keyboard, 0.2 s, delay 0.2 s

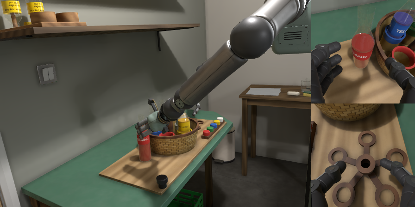R 161 477 1453, -39 68 -62, -84 1 54, 57, tips 0 -38 145, 23 103 129, 0 36 147, -23 102 130. L -60 383 988, -44 58 69, 84 0 53, 74, tips 0 47 145, 23 -45 147, 0 -44 147, -23 -44 147. Camera 564, -2 26 96, 100 9 0

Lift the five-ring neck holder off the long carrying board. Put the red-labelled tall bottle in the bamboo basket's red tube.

R> a3 f14 s3 x15 thumb 0 3 0 middle 0 -4 0 L> a13 f14 w21 x14 thumb 0 -3 0 index 0 4 0 middle 0 4 0 ring 0 4 0
